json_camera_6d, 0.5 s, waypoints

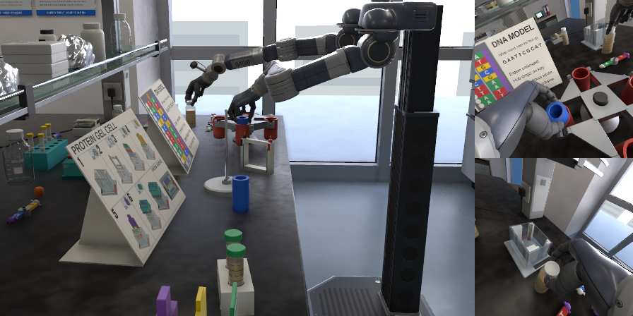R -212 -256 2399, -33 92 20, -47 -34 82, 29, tips 16 24 124, 23 69 125, 6 68 125, -10 41 65, -21 39 59. L 18 -155 2051, -3 83 56, 100 5 -2, 37, tips 14 -19 124, 22 -71 126, 4 -70 125, -10 -43 56, -22 -41 51. Base. Camera 545, 0 -96 -28
{"right": {"position": [-0.212, -0.256, 2.399], "rotation": [-0.820, -0.179, -0.543, -0.465, -0.343, 0.816], "gripper": 0.029, "thumb": [0.016, 0.024, 0.124], "index": [0.023, 0.069, 0.125], "middle": [0.006, 0.068, 0.125], "ring": [-0.010, 0.041, 0.065], "little": [-0.021, 0.039, 0.059]}, "left": {"position": [0.018, -0.155, 2.051], "rotation": [0.048, -0.554, 0.831, 0.998, 0.051, -0.023], "gripper": 0.037, "thumb": [0.014, -0.019, 0.124], "index": [0.022, -0.071, 0.126], "middle": [0.004, -0.070, 0.125], "ring": [-0.010, -0.043, 0.056], "little": [-0.022, -0.041, 0.051]}, "base": [0.000, 0.000, 0.000]}

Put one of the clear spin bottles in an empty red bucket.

{"right": {"position": [-0.211, -0.269, 2.395], "rotation": [-0.821, -0.179, -0.543, -0.465, -0.343, 0.816], "gripper": 0.012, "thumb": [0.018, 0.058, 0.112], "index": [0.022, 0.051, 0.120], "middle": [0.006, 0.049, 0.118], "ring": [-0.010, 0.040, 0.060], "little": [-0.020, 0.039, 0.055]}, "left": {"position": [0.018, -0.149, 2.053], "rotation": [0.048, -0.554, 0.831, 0.998, 0.052, -0.023], "gripper": 0.045, "thumb": [0.014, -0.014, 0.124], "index": [0.021, -0.076, 0.126], "middle": [0.004, -0.075, 0.125], "ring": [-0.010, -0.042, 0.056], "little": [-0.021, -0.041, 0.051]}, "base": [0.000, 0.000, 0.000]}
